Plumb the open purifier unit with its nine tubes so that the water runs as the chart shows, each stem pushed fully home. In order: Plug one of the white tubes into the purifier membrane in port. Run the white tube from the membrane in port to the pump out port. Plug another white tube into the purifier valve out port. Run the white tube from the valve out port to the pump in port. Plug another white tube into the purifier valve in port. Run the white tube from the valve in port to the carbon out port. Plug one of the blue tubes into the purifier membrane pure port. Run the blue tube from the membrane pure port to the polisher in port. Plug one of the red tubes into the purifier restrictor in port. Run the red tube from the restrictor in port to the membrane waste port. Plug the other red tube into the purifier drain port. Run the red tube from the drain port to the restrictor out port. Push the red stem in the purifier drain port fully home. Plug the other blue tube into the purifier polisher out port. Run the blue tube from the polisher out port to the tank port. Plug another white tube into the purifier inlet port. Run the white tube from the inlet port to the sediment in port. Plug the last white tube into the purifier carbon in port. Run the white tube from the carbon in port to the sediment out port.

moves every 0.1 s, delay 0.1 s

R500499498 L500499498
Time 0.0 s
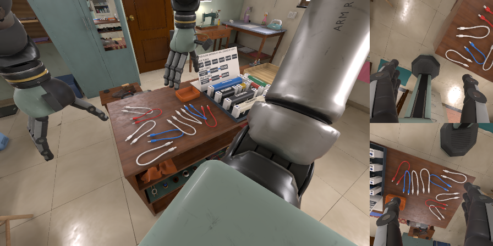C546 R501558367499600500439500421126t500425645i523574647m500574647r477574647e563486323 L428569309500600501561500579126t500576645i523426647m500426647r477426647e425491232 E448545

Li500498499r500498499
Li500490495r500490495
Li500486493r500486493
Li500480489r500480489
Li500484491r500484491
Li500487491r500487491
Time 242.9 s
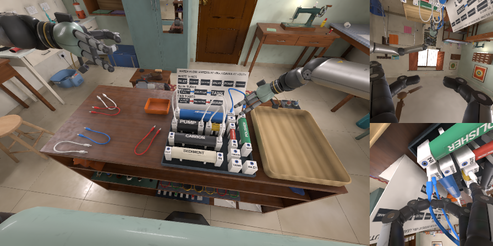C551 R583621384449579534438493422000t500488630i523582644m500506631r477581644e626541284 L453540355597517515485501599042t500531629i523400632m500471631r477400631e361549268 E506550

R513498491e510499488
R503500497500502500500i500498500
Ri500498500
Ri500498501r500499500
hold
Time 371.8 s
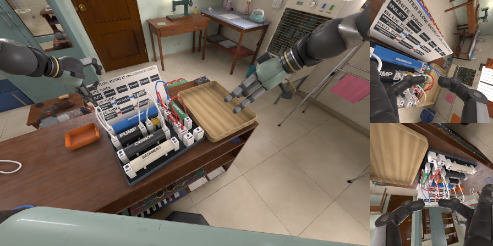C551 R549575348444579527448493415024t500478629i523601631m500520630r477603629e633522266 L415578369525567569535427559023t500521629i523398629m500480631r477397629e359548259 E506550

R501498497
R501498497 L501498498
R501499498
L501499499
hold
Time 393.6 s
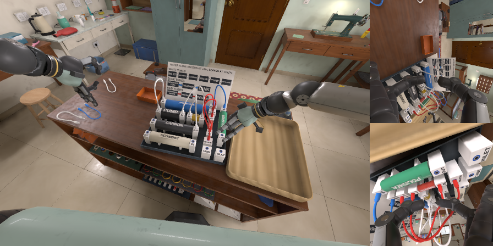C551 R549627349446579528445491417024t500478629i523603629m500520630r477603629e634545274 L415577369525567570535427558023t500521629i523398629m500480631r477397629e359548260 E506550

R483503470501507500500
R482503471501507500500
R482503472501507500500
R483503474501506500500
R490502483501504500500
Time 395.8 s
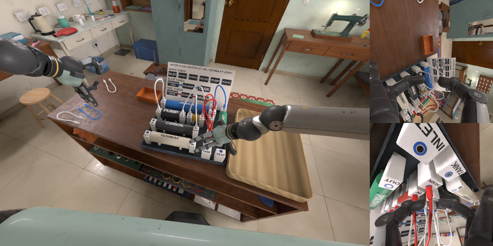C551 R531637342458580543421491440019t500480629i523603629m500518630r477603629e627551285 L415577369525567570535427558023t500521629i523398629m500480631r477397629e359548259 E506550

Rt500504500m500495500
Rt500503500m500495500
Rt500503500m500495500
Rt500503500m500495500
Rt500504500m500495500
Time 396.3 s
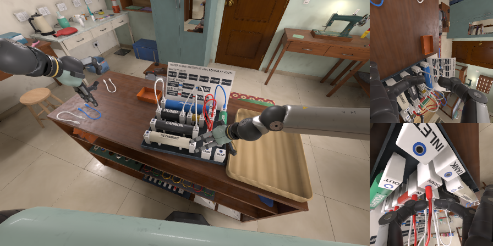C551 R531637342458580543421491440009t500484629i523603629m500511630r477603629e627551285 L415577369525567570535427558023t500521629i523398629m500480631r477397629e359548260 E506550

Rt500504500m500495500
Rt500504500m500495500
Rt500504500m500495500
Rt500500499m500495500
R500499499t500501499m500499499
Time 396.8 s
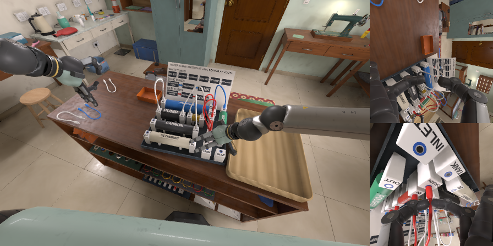C551 R531637342458580543421491440002t500487630i523603629m500507632r477603629e627551285 L415577369525567570535427558023t500521629i523398629m500480631r477397629e359548260 E506550

Rt500505497i500499501m500493496r500499501
R501500499i500497503m500493495r500497503
R501503498i500496504m500494496r500496504
R501506497
R501506497i500497502r500497502
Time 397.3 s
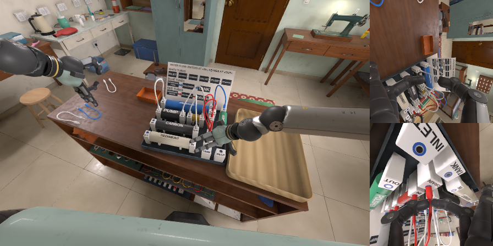C551 R531637342458580544421491440002t500487629i523599633m500507631r477599633e627552285 L415577369525567570535427558023t500521629i523398629m500480631r477397629e359548260 E506550

R501505498
Rt500504498
Ri500502498
hold
R501505497r500504497
R502507496
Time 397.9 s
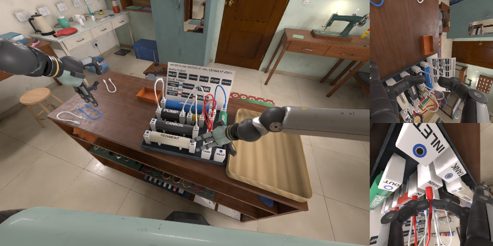C551 R531638342458580544421491440002t500487629i523593637m500507630r477593637e627552285 L415577369525567570535427558023t500521629i523398629m500480631r477397629e359548260 E506550

R503509495
R503512493
R503514493
R503515493
R503516494
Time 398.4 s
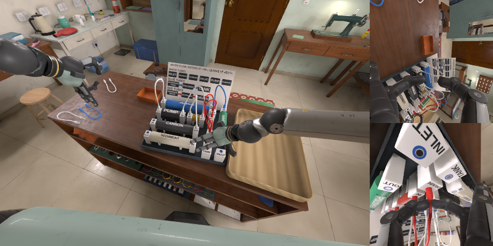C551 R531638342458579545421492440002t500487628i523593637m500507629r477597634e628553285 L415577369525567570535427558023t500521629i523398629m500480631r477397629e359548260 E506550

R502517494
R501518495
R501519495
R501518495
R501517495
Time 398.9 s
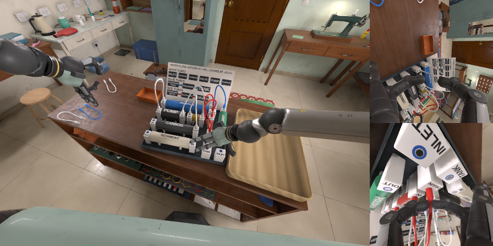C551 R531639343458579545421492440003t500487626i523593637m500508627r477597634e627554286 L415577370525567570535427558023t500521629i523398629m500480631r477397629e359548261 E506550

R501512496e497502503
R501507497e498499503
R501506497
R501506497
hold
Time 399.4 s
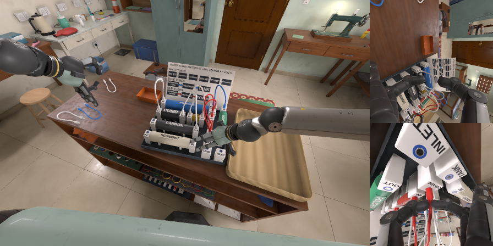C551 R531638342458580544421491440002t500487627i523593637m500507628r477597634e627552286 L415577370525567570535427558023t500521629i523398629m500480631r477397629e359548260 E506550

hold
R501501497
R501496497
R501496498
hold
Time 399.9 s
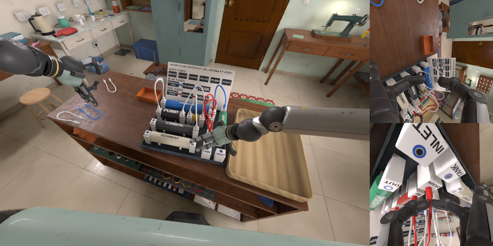C551 R531637341458580543421491440002t500487629i523593637m500507630r477597634e627551285 L415577369525567570535427559023t500521629i523398629m500480631r477397629e359548260 E506550

hold
Rm500493497
Ri500504497
Rt500502498m500498498r500501499
Rt500496499m500507499r500504497
Rt500492500i500508493m500513500
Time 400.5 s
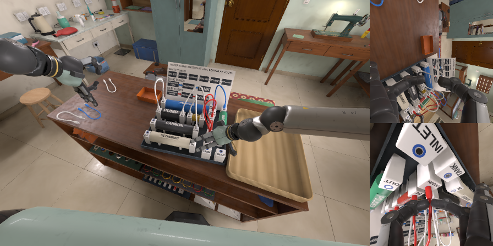C551 R531637341458580543421491440003t500487629i523595636m500508630r477597634e627551285 L415577369525567570535427558023t500521629i523398629m500480631r477397629e359548259 E506550

Rt500491500m500513501
Ri500507494m500509501r500504496
Rt500497500i500506495
Ri500503498r500502498
Ri500503497
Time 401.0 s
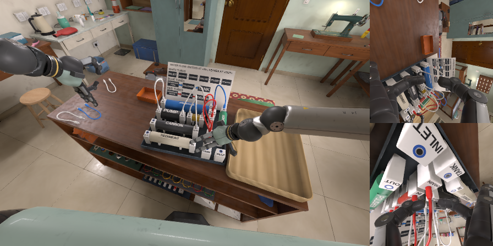C551 R531637341458580543421491440024t500479629i523601631m500520631r477602629e627551285 L415577369525567570535427558023t500521629i523398629m500480631r477397629e359548260 E506550

hold
R502498498 L503499498
R507495494 L510499498500502500500
R514492490 L517499498501504501500
R519487492 L514499498501503501500
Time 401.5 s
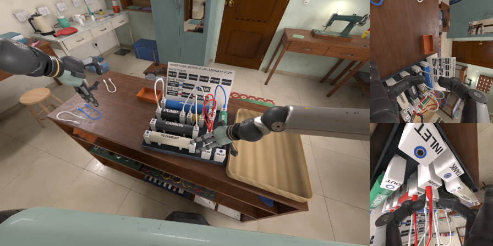C551 R533636340458580543421491440024t500479629i523602629m500520631r477603629e630550281 L417577369526567569536427558023t500521629i523398629m500480631r477397629e359548261 E506550

R520481496
R519473500
R517465503500499500500e510481482
R515459503e507478484
R513454502500499500500
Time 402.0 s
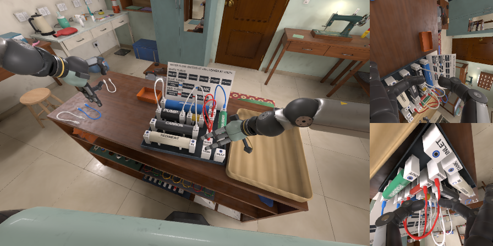C551 R542621339457579543421491439024t500479629i523602629m500520631r477603629e636542271 L419577369527567569537427557023t500521629i523398629m500480631r477397629e359548262 E506550

R513451503500499500500 L501499499
R513450503
R511451503500498499500
R510452503500497499500e500481492
R508458505500494500500e498483495
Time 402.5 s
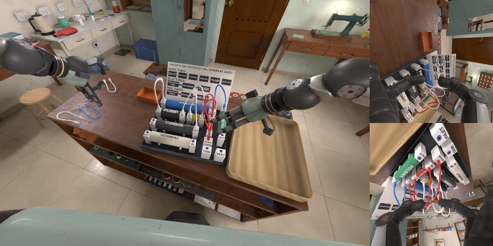C551 R549592341456580542424491436024t500479629i523602629m500520631r477603629e638533263 L420577369527567569537427557023t500521629i523398629m500480631r477397629e359548262 E506550

R505464508500491500500
R501471510501487500500
R499476512501484500500
R498480512501483500500
R497481511501484501500
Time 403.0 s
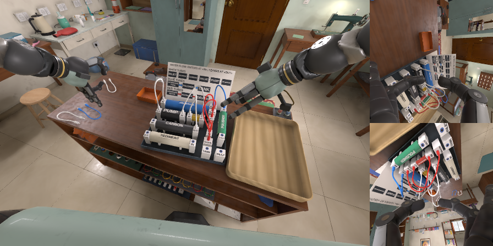C551 R550577347447579530442492419024t500479629i523602629m500520631r477603629e635527266 L420577369527567569537427557023t500521629i523398629m500480631r477397629e359548262 E506550

R498488506501490500500
hold
hold
hold
hold
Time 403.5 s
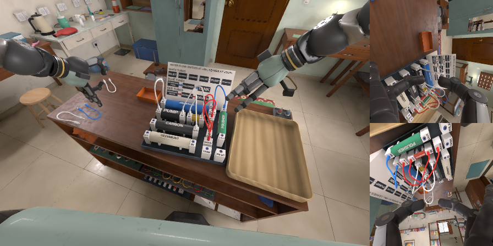C551 R549574348444579526450493414024t500479629i523602629m500520631r477603629e633526268 L420577369527567569537426557023t500521629i523398629m500480631r477397629e359548262 E506550

hold
L500500500
L500500500
hold
L500499499
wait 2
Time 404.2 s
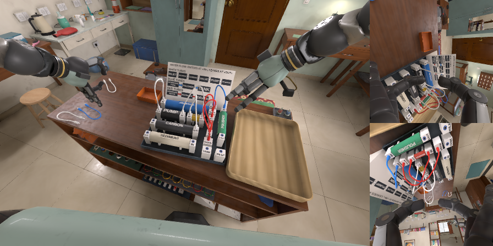C551 R549574348444579526449493414024t500479629i523602629m500520631r477603629e633526268 L419577369527567569537427557023t500521629i523398629m500480631r477397629e359548262 E506550

B501503500
B503511500
B505522500
R496499501500500500500 B508534500
B511544500
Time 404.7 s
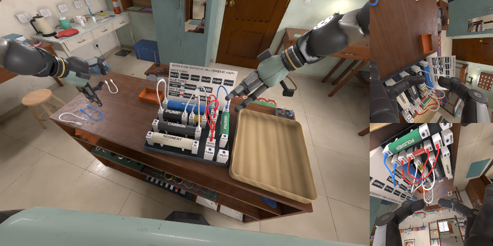C551 R548574349444578526450493414024t500479629i523602629m500520631r477603629e634526268 L419577370527567569538427557023t500521629i523398629m500480631r477397629e360548261 E506550

R494499500 B513552501
B514557501
B516561500
B516562500
B515561501
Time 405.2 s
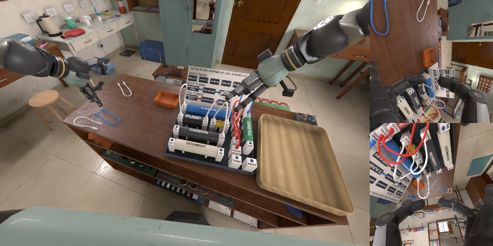C551 R549574349444578526449493414024t500479629i523602629m500520631r477603629e637526267 L419578370527567569537427557023t500521629i523398629m500480631r477397629e363548260 E506550

B514557501
B513550501
B511543500
B508534500
B505522500
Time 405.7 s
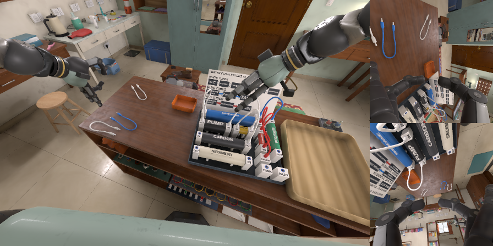C551 R550574348444579526449493414024t500479629i523602629m500520631r477603629e635526267 L420578369527567569537426557023t500521629i523398629m500480631r477397629e361548261 E506550

B503511500
hold
hold
hold
hold
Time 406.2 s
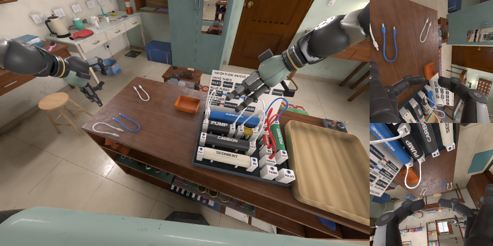C551 R549574349444578526449493414024t500479629i523602629m500520631r477603629e633526268 L419577369527567569538427557023t500521629i523398629m500480631r477397629e358548262 E506550

hold
hold
hold
hold
L498516501494500503500
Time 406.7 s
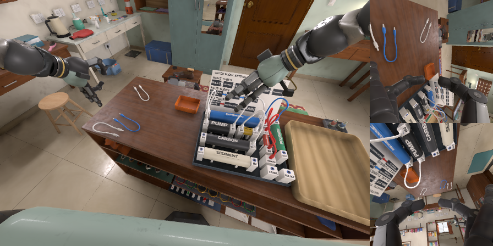C551 R549574349444579526449493414024t500479629i523602629m500520631r477603629e634526268 L419578369527567569537427557023t500521629i523398629m500480631r477397629e359548262 E506550

L494535504487499505500
L493542506485499506500
L492542506485499506500
L492542505484499506500
L492540504485499506500
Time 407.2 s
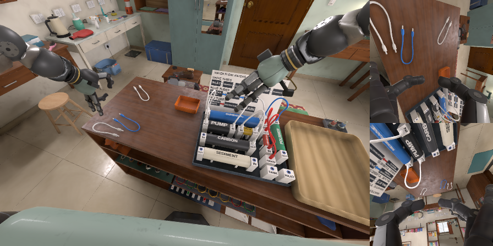C551 R549574348444579526449493414024t500479629i523602629m500520631r477603629e634526268 L415600372519585548543448574023t500521629i523398629m500480631r477397629e364548276 E506550

L492541504485499506500
L492541505485499506500e520501534
L493542505485499506500e523500535
L493541505485499506500e527495536
L493541505485499506500e531492537
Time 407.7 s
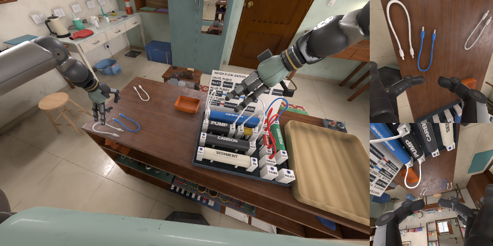C551 R549574348444579526449493414024t500479629i523602629m500520631r477603629e634526268 L410626375508598518545480587023t500521629i523398629m500480631r477397629e375548293 E506550

L493537505487500506500e535492537
L495522502492500504500e523496523
L498506500
hold
hold
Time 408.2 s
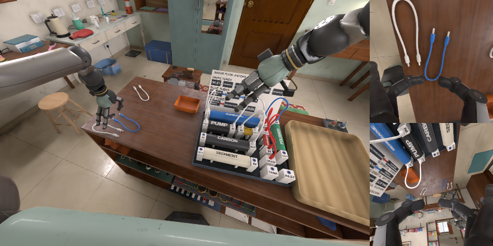C551 R549574348444578526449493414024t500479629i523602629m500520631r477603629e634526268 L408634376504600508546491588023t500521629i523398629m500480631r477397629e383546302 E506550

L500499499
hold
hold
L500499500
hold
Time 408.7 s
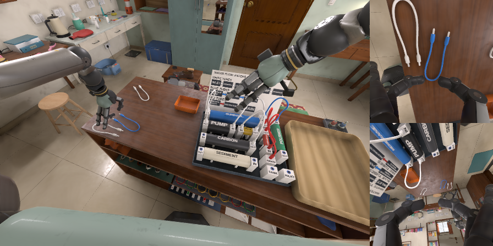C551 R549574348444578526449493414024t500479629i523602629m500520631r477603629e633526268 L408634376504600508546491588023t500521629i523398629m500480631r477397629e384546302 E506550

hold
hold
L510518490496500502500e510499509
L518536482493500504500e516506515
L520541482493501504500e517515516
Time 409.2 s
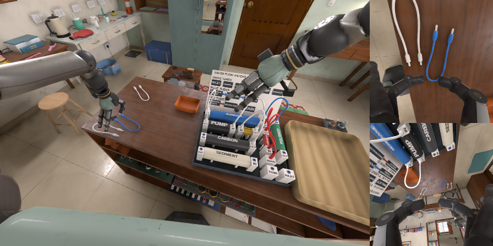C551 R549574348444578526449493414024t500479629i523602629m500520631r477603629e633526268 L413644372500600502546498589023t500521629i523398629m500480631r477397629e387547306 E506550

L518539483494501503500e518518514
L513535487495500502500e516517514
L507529492
L503523495499500501500
L501518497
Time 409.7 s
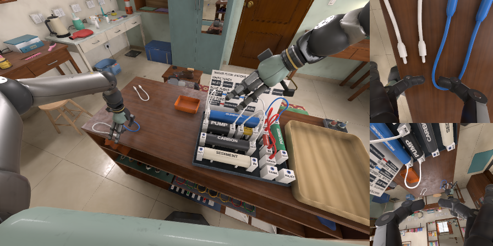C551 R549574348444578526449493414024t500479629i523602629m500520631r477603629e633526268 L417660367497600495547506588023t500521629i523398629m500480631r477397629e393555310 E506550

L501513499
L500510499
hold
L499503498
Lt500502502
